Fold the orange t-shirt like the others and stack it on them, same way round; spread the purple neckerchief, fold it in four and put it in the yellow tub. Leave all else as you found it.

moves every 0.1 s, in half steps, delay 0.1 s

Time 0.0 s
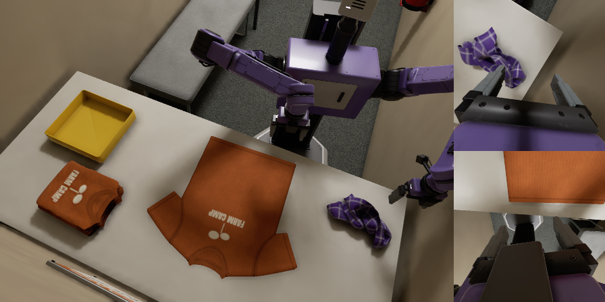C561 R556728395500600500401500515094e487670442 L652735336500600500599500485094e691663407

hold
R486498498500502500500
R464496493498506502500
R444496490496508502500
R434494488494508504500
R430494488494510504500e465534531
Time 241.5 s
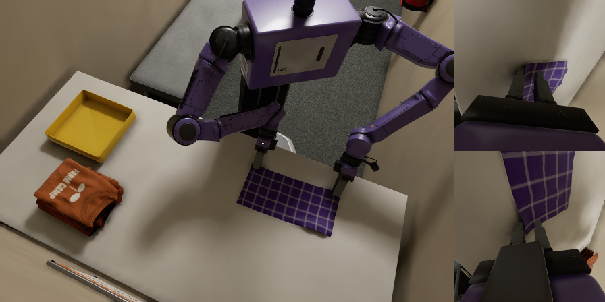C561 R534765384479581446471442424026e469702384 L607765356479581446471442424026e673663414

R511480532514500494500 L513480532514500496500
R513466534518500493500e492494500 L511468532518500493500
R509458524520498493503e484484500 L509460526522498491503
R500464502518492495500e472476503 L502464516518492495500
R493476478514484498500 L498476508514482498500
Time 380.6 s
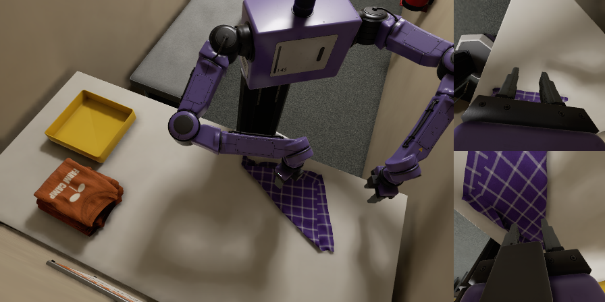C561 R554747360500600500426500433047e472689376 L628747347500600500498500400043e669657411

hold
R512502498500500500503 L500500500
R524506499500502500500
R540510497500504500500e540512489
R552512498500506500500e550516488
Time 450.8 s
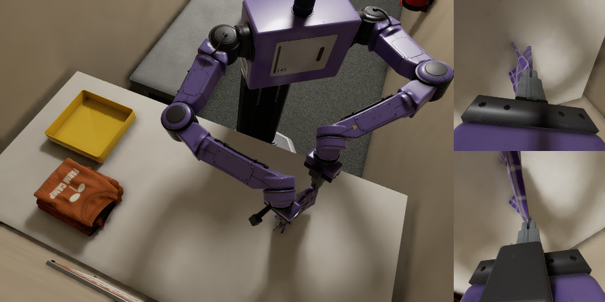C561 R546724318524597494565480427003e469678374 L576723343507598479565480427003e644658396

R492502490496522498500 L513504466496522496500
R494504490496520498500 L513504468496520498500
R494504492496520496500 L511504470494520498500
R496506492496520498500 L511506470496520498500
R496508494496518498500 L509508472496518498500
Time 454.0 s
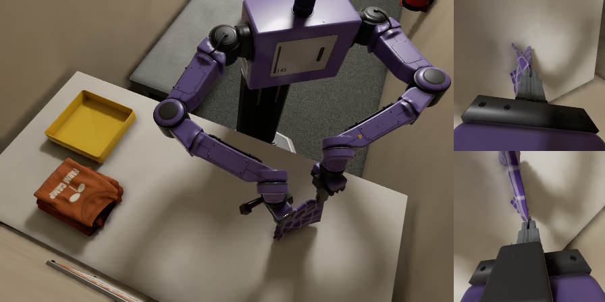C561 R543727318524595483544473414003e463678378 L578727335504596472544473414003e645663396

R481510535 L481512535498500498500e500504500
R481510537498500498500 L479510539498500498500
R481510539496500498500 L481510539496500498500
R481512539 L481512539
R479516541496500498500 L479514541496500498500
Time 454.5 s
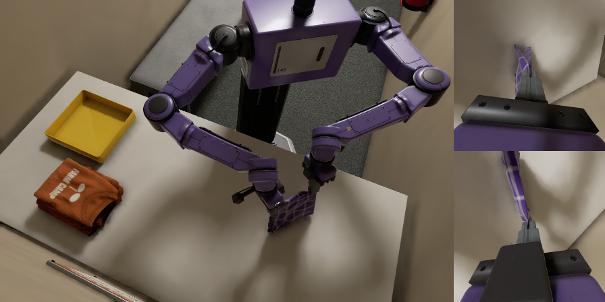C561 R538729327526595480544470415003e453679385 L573730345506595470544470415003e644662396

R479520539496500498500 L479518539496500498500
R479524539496500498500 L479524539496500498500e488506496
R481528537496500498500 L481528537496500498500e490514496
R481532537494500498500e471508535 L481532537494500498500
R483532536494500498500 L483534536494500496500
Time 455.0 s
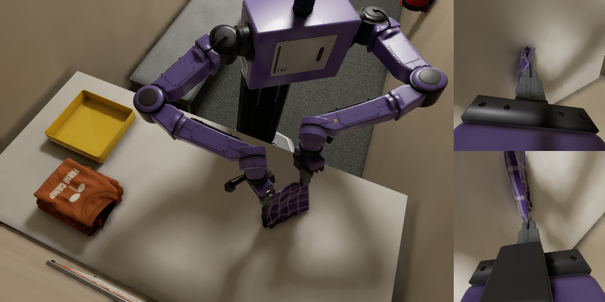C561 R534735336527593477543466416003e446679392 L568735354508594466543467416003e642663395

R481534535494500496500 L481536537494500496500
R481534535494500496500 L481534535494500496500
R481536535494500496500 L481536535492500498500
R483536534492500496500 L483536536492500498500
R483538534 L483536534494500498500e472516493
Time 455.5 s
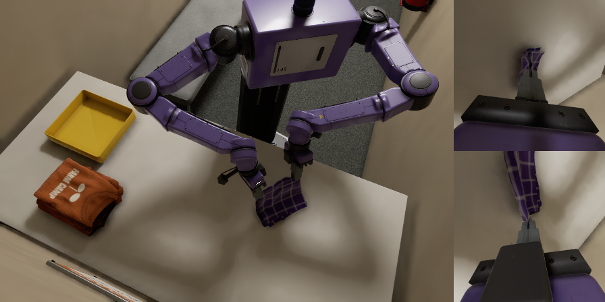C561 R529743345530591472542461418003e440679400 L564743362510592461542461418003e636665394

R483536534494500496500 L483536534494500496500
R483536536494500498500 L483536534494500496500
R483536534494500498500 L483536534494500496500
R483536532494500498500 L483536532e472524497
R483536532494500496500 L485536532496500498500e474528499
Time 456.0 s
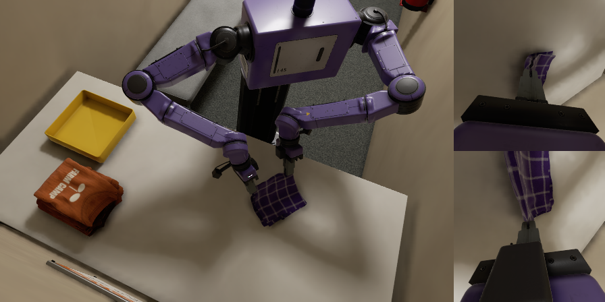C561 R525752352532589467541456420003e436678407 L560752370513589457541455421003e628669392

R485534530e487496524 L485536530496500498500
R485534530496500498500 L485534530494502498500
R485532530494500498500 L485532530494502498500
R485528530 L485526532494500498500
R485524530494500498500 L485524532496500498500
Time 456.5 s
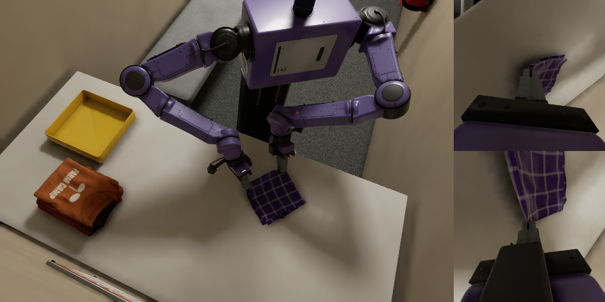C561 R522760359534587464540451422003e433677412 L556760377514587453540451422003e622674392

R483522530496500498500 L485522532496500498500
R485520530496500498500 L485520530496500498500
R485516530496500498500 L485516530496500498500
R487512528496500498500 L485512528496500498500
R489508520 L491506518
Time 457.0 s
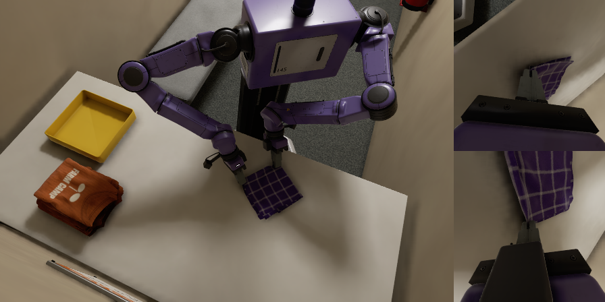C561 R518765366536585461539448424003e431675416 L552765384516585450539448424003e614677393

L498504508
hold
hold
hold
R502482494502500500500 L502482496504500502500e514496498
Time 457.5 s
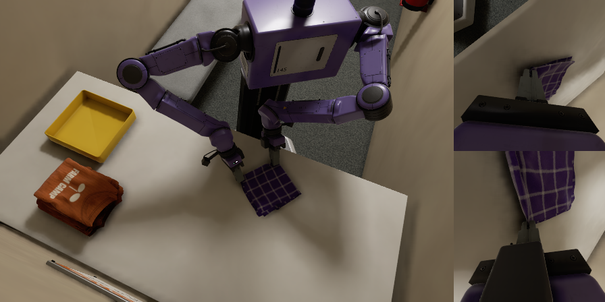C561 R517765368536584460539448424003e431675417 L552765386516585449539447424003e613677393

R504466490504500502500 L502466492506500502500e524488497
R506456486506500504500 L506454486508500504500
R510454484508500504500 L510454484508500504500
R511452480508500504500 L511452480508500504500
R511450478508500502500 L511450478508500502500e534476499
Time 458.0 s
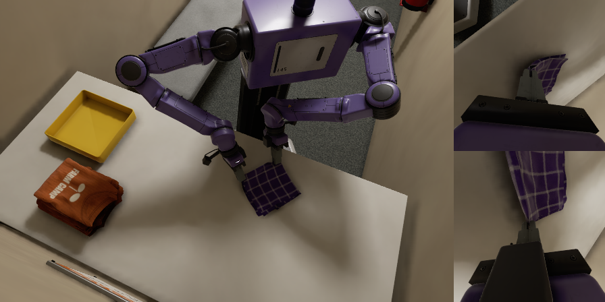C561 R519757365534587464540452422003e431673416 L553757383514588454540452422003e620672392

R511448476508500504500 L511448474508500502500
R513448472508500504500 L511448472508500504500
R515448468508500504500 L513450468508500504500
R515448464508500504500 L513448464508500504500
R515446464508500504500e513514472 L515448462508500504500e538480505
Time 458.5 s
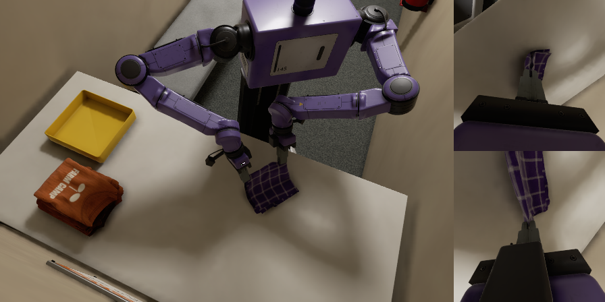C561 R521745359531590469542458419003e433672412 L556745377511591460541459419003e629665392

R517444464508500504500 L517444464508500504500
R521442469508500504500 L521442469508500504500
R523440473508502504500 L525440473508502504500e544476511
R526438485510506504500 L529440479508504504500e550480513
R526438493510510504500 L532438485510508504500e550484515
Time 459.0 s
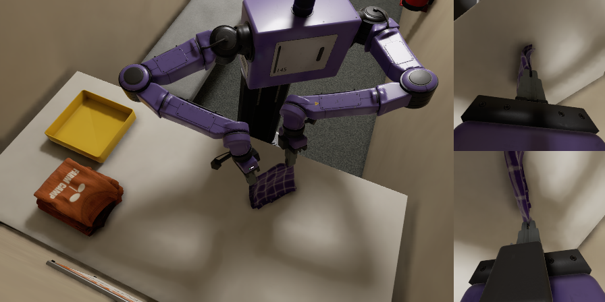C561 R526732352528593475542465416003e437675404 L560732369507594466542466416003e639660395

R528436499510512504500 L534436489510510504500e549480517
R530438503510512504500 L536438489510512504500e549482519
R534442505508512504500 L540442487508512502500e549484521
R540446505508512504500 L546448485508512502500
R546456505508516502500 L552456486508516502500
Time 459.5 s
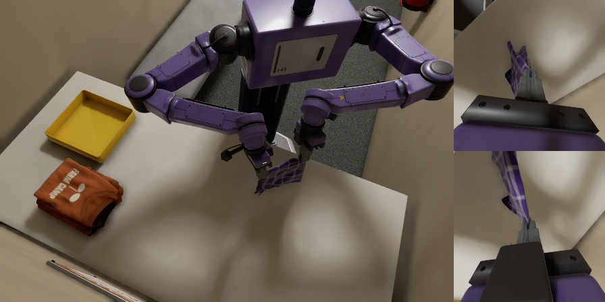C561 R533717352523595480535473410003e444674393 L569717366502596472536474410003e651656399

R550462505506520502500 L556462486506520502500
R556472510502522500500 L560470486504522500500e557510532
R558476510502522500500 L562476488502522500500
R560480512502518500500 L564480490502520500500
R560482512502516500500e555490458 L564484490502518500500
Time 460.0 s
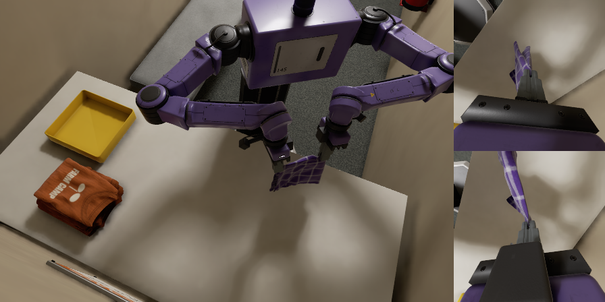C561 R545709353519596481521477405003e456671381 L582709363496597476521478405003e664658407

R560484512502516500500e559490460 L562486490500514500500
R558484514500516500500e559488464 L560486490500514500500
R556486512500514500500 L558486492502512500500
R554488514500512498500 L556488492502512500500
R550490511502512498500 L554490492502512498500
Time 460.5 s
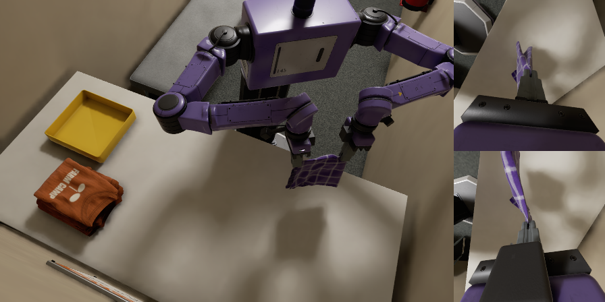C561 R559706356516597479509478403003e469667373 L597706361493597478509479403003e674660416

R548492511502510498500 L552492492500512498500
R548492509502510500500e549486481 L550492494500510500500
R544494509500508500500e547490483 L546494493500508500500e519510525
R528496507500506500500e530492491 L530496497
R512498504e512498496
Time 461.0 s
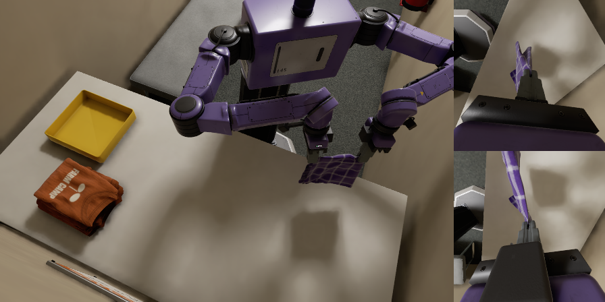C561 R570704358514597479501479402003e479664369 L609704359491597479501479402003e679662422

hold
L496500500
hold
hold
L502500500
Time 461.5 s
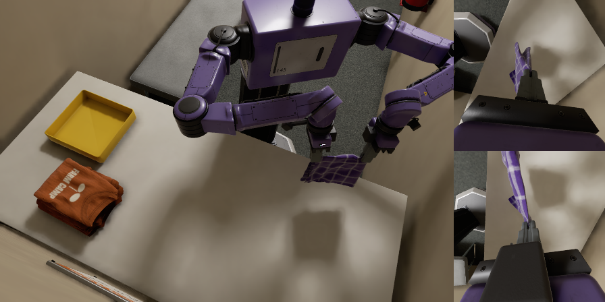C561 R570704359514597479500479402003e480664369 L609704359492597479501479402003e679662422

R500500500
hold
B500500499
B500500495
B500500489
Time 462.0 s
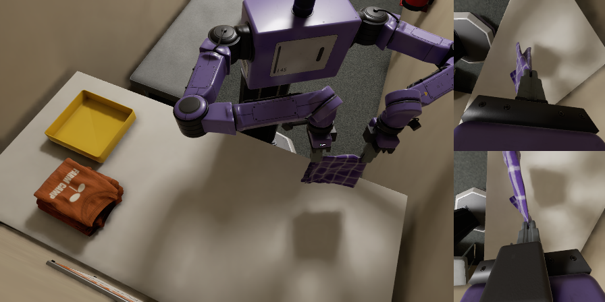C561 R570704359514597479500479402003e479664369 L609704359492597479500479402003e679662421

B500500482
B500500476
L496500500500502500500 B500500470
R498500500 B500500465
R498500500 B500500460
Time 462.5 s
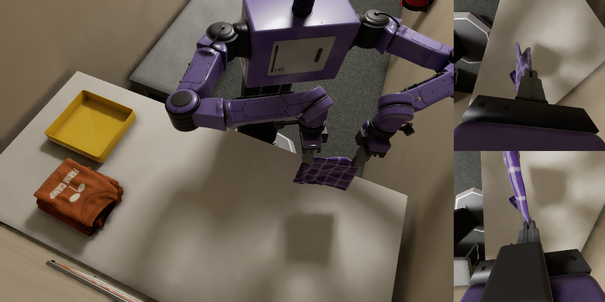C561 R561704358512597478492479403003e470664377 L599704354490597480492479403003e674662410

B500500455
B500500450
B500500445
L498498500 B500500440
B500500436
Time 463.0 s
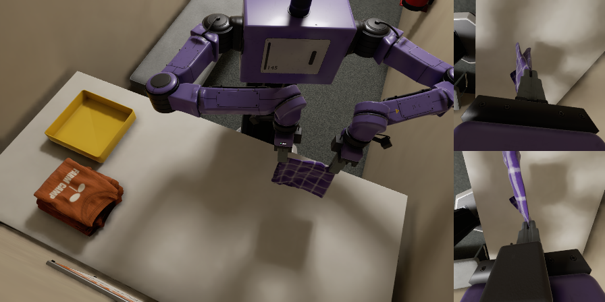C561 R543704359509597476476479405003e457664391 L580704349486597482476479405003e664662393

B500500433
R498498502 B500500429
R498498502500502500500 B500500426
B500500423
L498500502 B500500420
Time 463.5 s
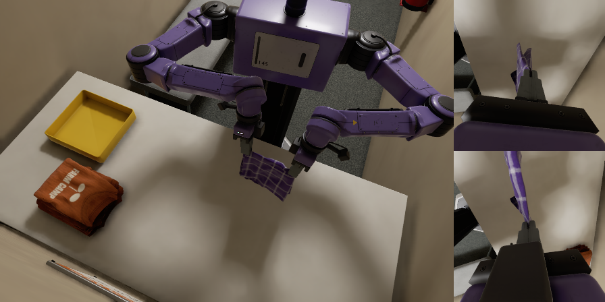C561 R512704367501597475450479416003e438664426 L545704347482597487450479416003e634662363

B500500418
B500500416
B500500415
B500500414
B500500414
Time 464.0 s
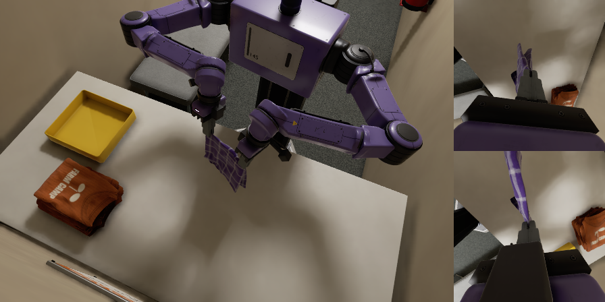C561 R482704386494597476426479436003e430664465 L508704357479597493426479436003e597662344

B500500414
B500500414
B500500414
B500500415
B500500417
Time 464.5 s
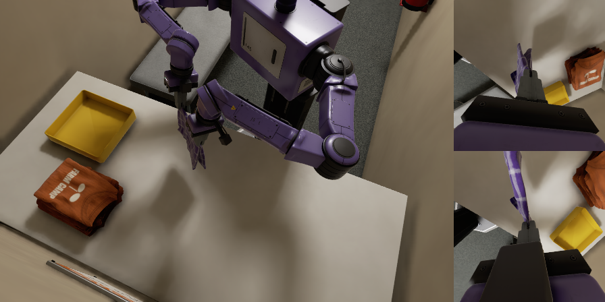C561 R460704414486597479410479463003e436664506 L475704378477597500410479462003e556662338

B500500420
B500500422
B500500425
B500500428
R500500500 B500500431
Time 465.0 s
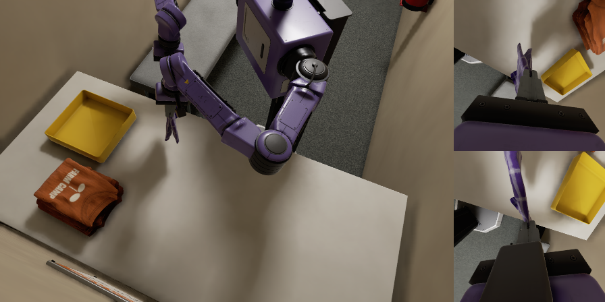C561 R449704442481597483403479488003e448664533 L453704403478597506403479488003e525662342

B500500435
B500500439
L500500498 B500500444
B500500448
R502500498 B500500454
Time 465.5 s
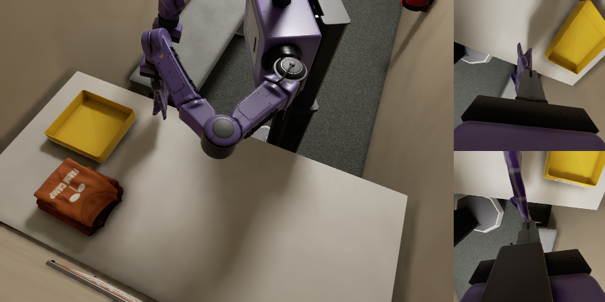C561 R445704470477597489403479514003e470664560 L440704432481597511403479513003e491662355

B500500459
B500500464
L502500498 B500500469
B500500475
B500500481
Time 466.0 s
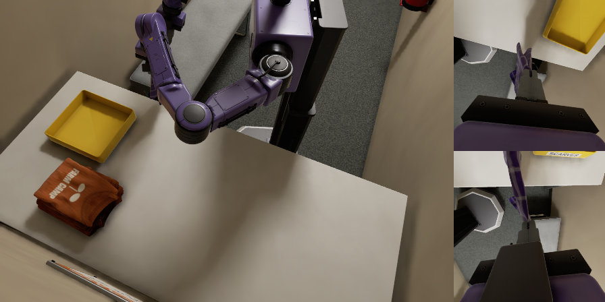C561 R447704486476597492406479527003e482664571 L436704448482597514406479527003e477662364

R500500498 L500498498 B500500487
R500500496500498500500 B500500493
B502500499
R500498498 L500500498 B510500506
B523500515
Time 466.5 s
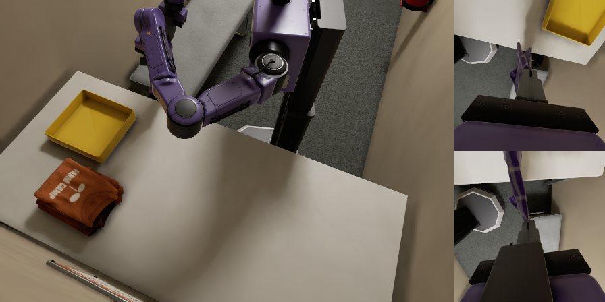C561 R447704489476597493407479529003e484664572 L435704452483597515407479530003e474662366

B536500524
R488506500 L490506498 B547501530
B555502536
B560502539
B563502539
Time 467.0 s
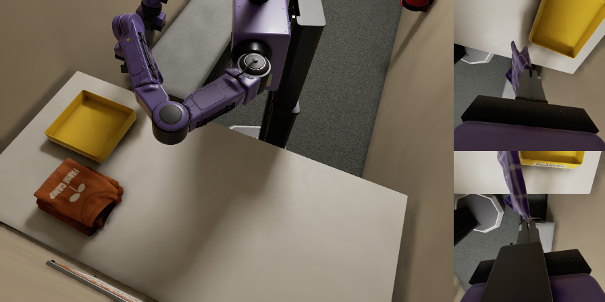C561 R422704479477597490404479519003e446664564 L414704441481597513404479520003e460662358

B564502539
B562502538
B556502535
B548501530
B538501523
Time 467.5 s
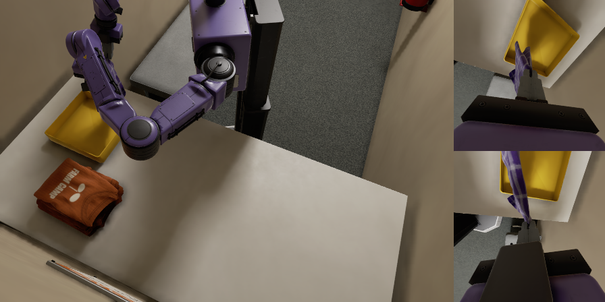C561 R388704460479597487402479506003e402664549 L386705422480597510402479506003e445662347

B526501516
L506496504 B513500509
hold
hold
hold
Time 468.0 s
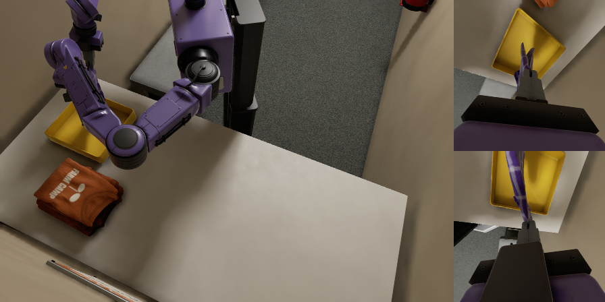C561 R380704454479597486402479502003e393664545 L379704415479597509402479502003e441662344

hold
hold
hold
hold
hold
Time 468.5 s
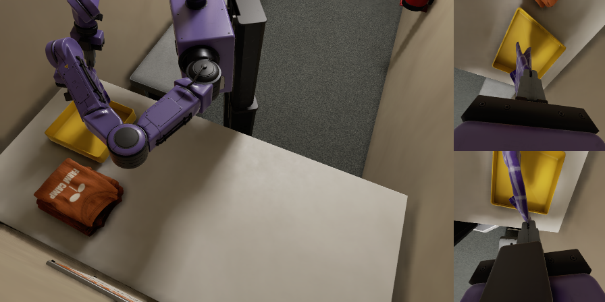C561 R380704454479597486402479502003e393664545 L379704416479597509402479502003e441662345

hold
hold
hold
hold
hold
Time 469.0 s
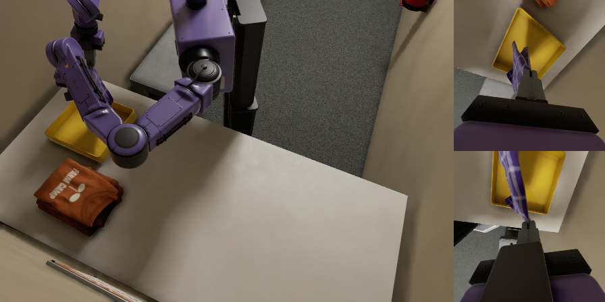C561 R380704454479597486402479502003e393664545 L379704416479597509402479502003e441662345

hold
hold
hold
hold
hold
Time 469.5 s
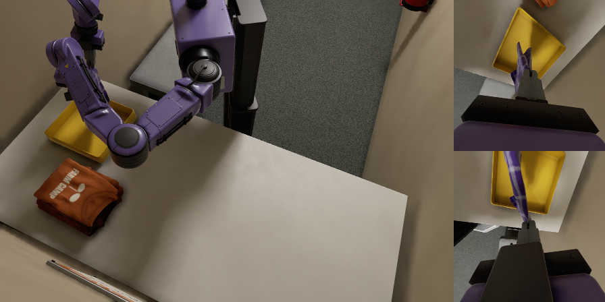C561 R380704454479597486402479502003e393664545 L380704416479597509402479502003e441662345

hold
hold
hold
hold
hold
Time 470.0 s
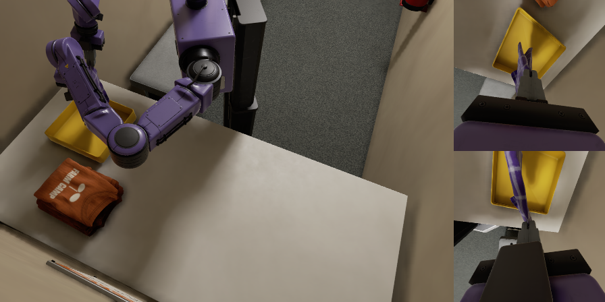C561 R380704454479597486402479502003e393664545 L380704416479597509402479502003e441662345

hold
hold
hold
hold
hold
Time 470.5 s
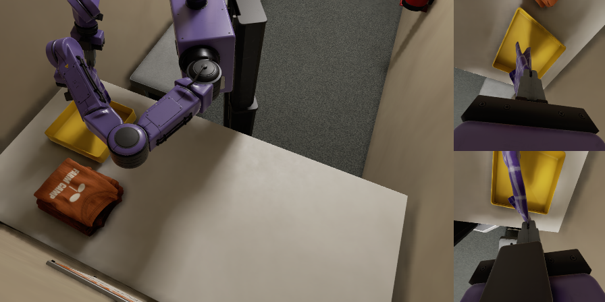C561 R380704454479597486402479502003e393664545 L380704416479597509402479502003e441662345

hold
hold
hold
hold
hold
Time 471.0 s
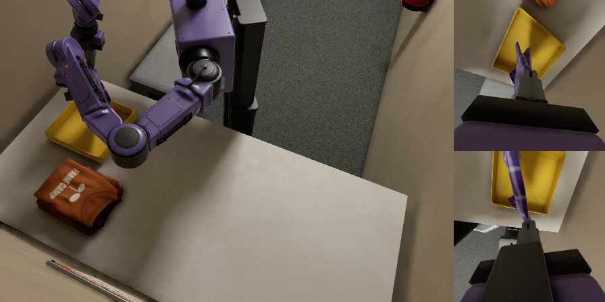C561 R380704454479597486402479502003e393664545 L380704416479597509402479502003e441662345

hold
hold
hold
hold
B500500498
B500500487
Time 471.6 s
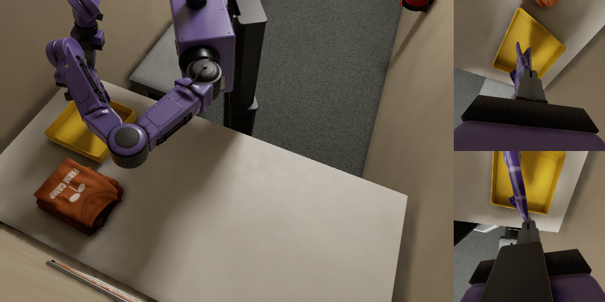C561 R380704454479597486402479502003e393664545 L379704416479597509402479502003e441662345

B500500468
R500500504 L500500504 B500500451
B500500443
B500500443
L500498502 B500500452
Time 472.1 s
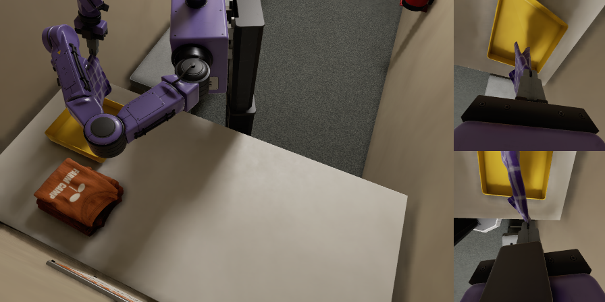C561 R380704474477597490404479518003e408664561 L373704436481597512404479519003e421662355

B500500468
hold
R500498494 L500500494
hold
hold
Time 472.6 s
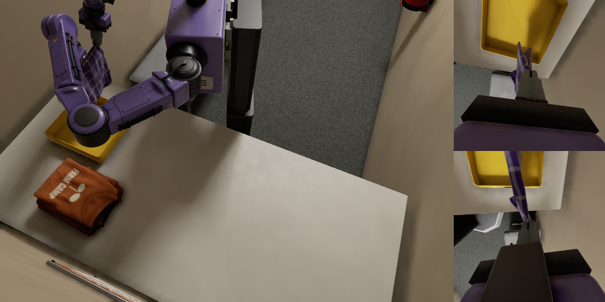C561 R381704480476597491405479524003e413664565 L371704442482597514405479524003e415662359

R500500502
hold
hold
hold
hold
